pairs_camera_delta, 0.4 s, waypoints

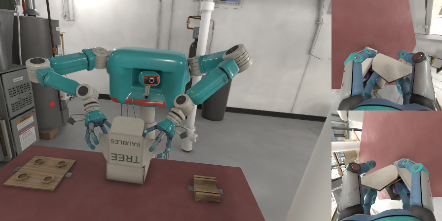R -243 121 789, 36 89 -27, 22 20 95, 66, tips 0 -40 123, 39 0 123, 0 39 123, -39 0 123. L -55 143 775, -60 77 -20, 12 -16 -98, 65, tips 0 39 123, 39 0 123, 0 -39 123, -39 0 123. Base. Camera 564, 9 -93 -36

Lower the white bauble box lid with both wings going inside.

R: position x=-39 y=-29 z=+35 rotation rx=-4.1 ry=-7.5 rz=-1.0 grip=+1 thumb thumb_x=+0 thumb_y=+0 thumb_z=+0 index index_x=+0 index_y=+0 index_z=+0 middle middle_x=+0 middle_y=+0 middle_z=+0 ring ring_x=-1 ring_y=+0 ring_z=+0 | L: position x=+48 y=-18 z=+33 rotation rx=-4.4 ry=+4.1 rz=+1.3 grip=+1 thumb thumb_x=+0 thumb_y=+0 thumb_z=+0 index index_x=+0 index_y=+0 index_z=+0 middle middle_x=+0 middle_y=-1 middle_z=+0 ring ring_x=+0 ring_y=+0 ring_z=+0 | base forward=+0 left=+0 turn_left=+0.0
